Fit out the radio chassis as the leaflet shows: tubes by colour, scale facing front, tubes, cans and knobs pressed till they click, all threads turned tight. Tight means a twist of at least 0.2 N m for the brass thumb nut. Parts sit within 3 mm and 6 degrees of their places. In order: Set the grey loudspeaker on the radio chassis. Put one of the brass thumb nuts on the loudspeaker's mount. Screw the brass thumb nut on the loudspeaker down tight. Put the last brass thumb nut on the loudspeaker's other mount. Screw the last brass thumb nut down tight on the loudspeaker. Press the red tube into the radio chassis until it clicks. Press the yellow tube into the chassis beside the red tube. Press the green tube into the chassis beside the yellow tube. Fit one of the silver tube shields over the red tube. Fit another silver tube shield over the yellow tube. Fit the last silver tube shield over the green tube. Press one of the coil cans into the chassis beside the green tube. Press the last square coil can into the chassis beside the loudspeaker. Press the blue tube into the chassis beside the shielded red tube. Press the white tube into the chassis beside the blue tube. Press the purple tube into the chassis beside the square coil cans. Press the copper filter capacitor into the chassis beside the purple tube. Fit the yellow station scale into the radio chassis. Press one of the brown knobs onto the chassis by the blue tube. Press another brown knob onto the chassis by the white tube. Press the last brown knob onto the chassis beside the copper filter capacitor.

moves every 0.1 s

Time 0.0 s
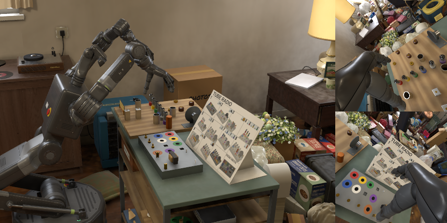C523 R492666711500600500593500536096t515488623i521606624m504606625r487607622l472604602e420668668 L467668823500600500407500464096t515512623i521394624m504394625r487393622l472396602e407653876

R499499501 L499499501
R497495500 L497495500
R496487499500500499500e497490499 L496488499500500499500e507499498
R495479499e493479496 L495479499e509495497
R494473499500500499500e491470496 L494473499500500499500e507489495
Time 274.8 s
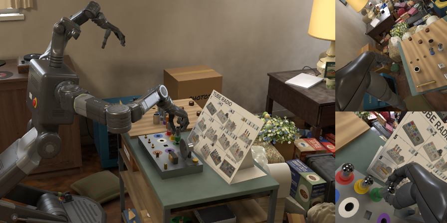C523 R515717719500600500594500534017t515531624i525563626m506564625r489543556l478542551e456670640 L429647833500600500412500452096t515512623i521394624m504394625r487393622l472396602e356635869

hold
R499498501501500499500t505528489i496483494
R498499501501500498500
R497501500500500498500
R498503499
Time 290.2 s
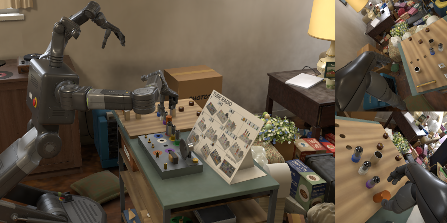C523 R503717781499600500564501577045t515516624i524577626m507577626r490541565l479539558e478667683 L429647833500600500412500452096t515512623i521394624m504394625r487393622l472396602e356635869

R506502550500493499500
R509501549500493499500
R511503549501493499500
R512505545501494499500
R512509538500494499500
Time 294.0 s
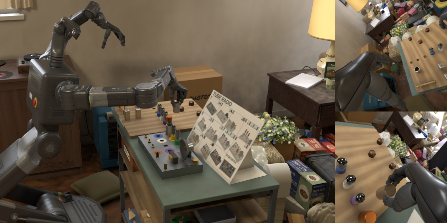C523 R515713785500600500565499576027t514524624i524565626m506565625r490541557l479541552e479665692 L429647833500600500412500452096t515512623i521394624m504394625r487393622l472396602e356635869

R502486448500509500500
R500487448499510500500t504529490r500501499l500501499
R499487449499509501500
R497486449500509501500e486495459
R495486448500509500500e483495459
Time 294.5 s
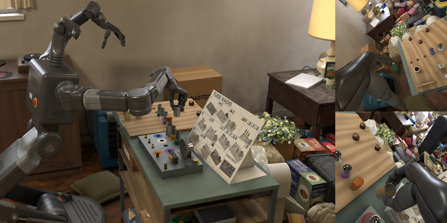C523 R515706758500600501577499563026t514524624i524565626m506565625r490542556l478542551e474663668 L429647833500600500412500452096t515512623i521394624m504394625r487393622l472396602e356635869

R493486449499509500500e481497460
R492487450499509500500e479501461
R490491452500509501500e478502465
R490494456500508501500
R493505472499505500500
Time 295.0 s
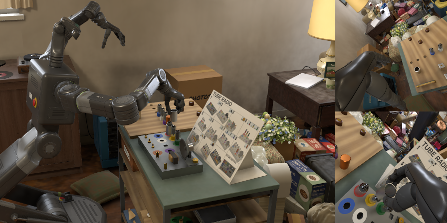C523 R511701734500600501586499551026t514524624i524565626m506565625r490542556l478542551e462664647 L429647833500600500412500452096t515512623i521394624m504394625r487393622l472396602e356635869

R497514489499502500500
R499511498
R499503500
hold
hold
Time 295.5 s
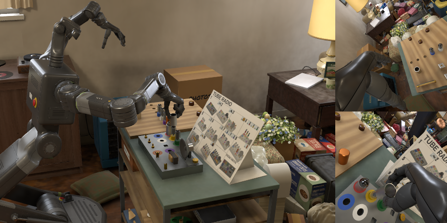C523 R510706731500600500587500550026t514524624i524565626m506565625r490542556l478542551e460665645 L429647833500600500412500452096t515512623i521394624m504394625r487393622l472396602e356635869

hold
hold
R499499502
hold
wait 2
R500499500
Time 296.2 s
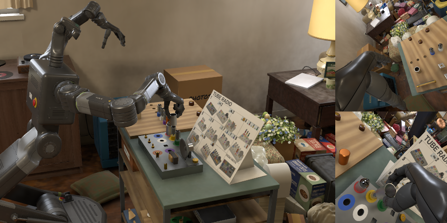C523 R510706731500600500587500550026t514524624i524565626m506565625r490542556l478542551e460665645 L429647833500600500412500452096t515512623i521394624m504394625r487393622l472396602e356635869

R502499501501500501500
R502500501502500502500
R501502500
R500504500
R499505500
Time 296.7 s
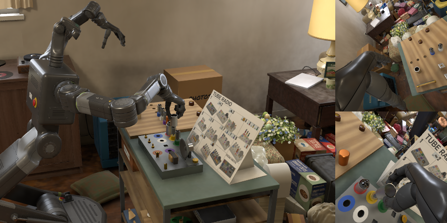C523 R511707732498600502587501550026t514524624i524565626m506565625r490542556l478542551e461666646 L429647833500600500412500452096t515512623i521394624m504394625r487393622l472396602e356635869

R499504500
R499504500
R499504500
R498505500
R498504500
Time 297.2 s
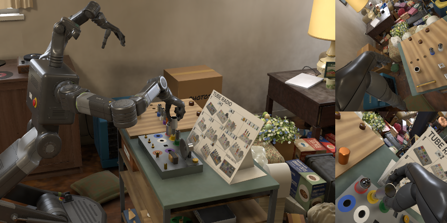C523 R511710732498600502587501550026t514524624i524565626m506565625r490542556l478542551e460667645 L429647833500600500412500452096t515512623i521394624m504394625r487393622l472396602e356635869

R499504500
R499504500
R499504500t505529490r500501499
R499504500
R499504500
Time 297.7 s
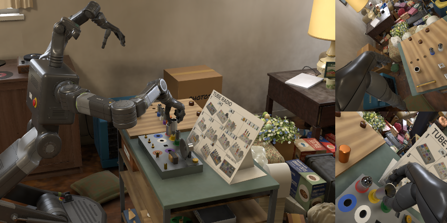C523 R511713732498600502587501550026t515524624i524566626m506565625r490543556l478542551e460668645 L429647833500600500412500452096t515512623i521394624m504394625r487393622l472396602e356635869

R499504500
R499504500
R499504500
R499504500
R499504500
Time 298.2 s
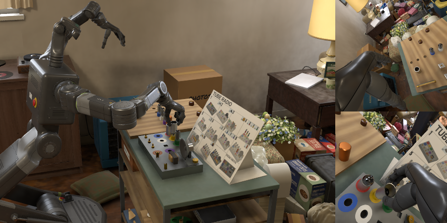C523 R511716732498600502587501550026t515524624i524566626m506565625r490543556l478542551e460668645 L429647833500600500412500452096t515512623i521394624m504394625r487393622l472396602e356635869

R499504500
R499504500
R499505500
R499505500
R499504500
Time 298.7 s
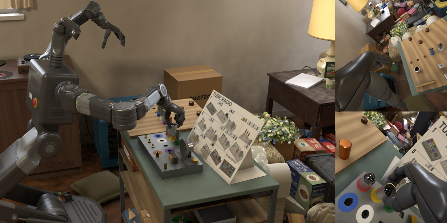C523 R511719732498600502587501550026t515524624i524566626m506565625r490543556l478542551e460669645 L429647833500600500412500452096t515512623i521394624m504394625r487393622l472396602e356635869

R499504500
R499504500
R499504500
R499504500
R499504500
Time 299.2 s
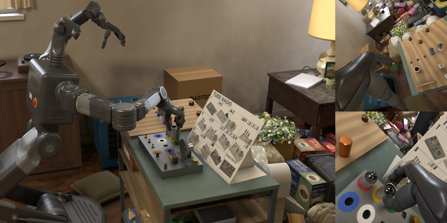C523 R511722732498600502587501550026t515524624i524566626m506565625r490543556l478542551e460670645 L429647833500600500412500452096t515512623i521394624m504394625r487393622l472396602e356635869

R499504500
R499504500t503529491m499488495
R499504500
R499504500
R499504500
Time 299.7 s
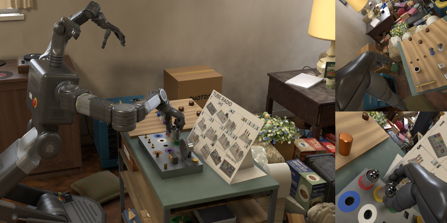C523 R511725732498600502587501550026t515524624i524566626m505565625r490543556l478542551e460671645 L429647833500600500412500452096t515512623i521394624m504394625r487393622l472396602e356635869

R499503500
hold
R499502500
R499499500
hold
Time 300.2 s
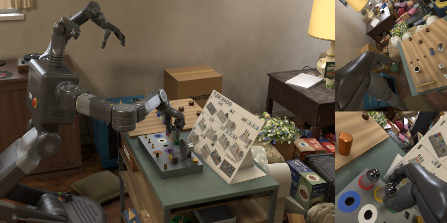C523 R511725732498600502587501550026t515524624i524565626m505565625r490543556l478542551e461671645 L429647833500600500412500452096t515512623i521394624m504394625r487393622l472396602e356635869

hold
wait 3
R499500500t501515496i499491497m500494498
Rt500499500i500499500m500499500
Ri500501500m500501500
R499499500t500499500i500502500m500502500
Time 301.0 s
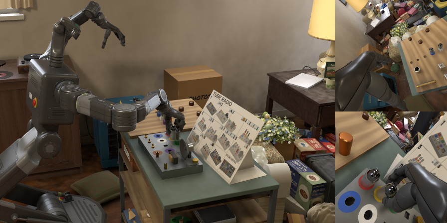C523 R511726732498600502587501550030t515521625i524567626m505566625r490543556l478542551e461671645 L429647833500600500412500452096t515512623i521394624m504394625r487393622l472396602e356635869

R499490500t500499500i500502500m500502500
R498478502t500498500i500503500m500503500
R495466509500499500500t500494500i500509500m500508500r500499504l500498503
R491463518499497500500m501509500r500499503l500499503
R484476531499494500500t500497500r500498506l501498506
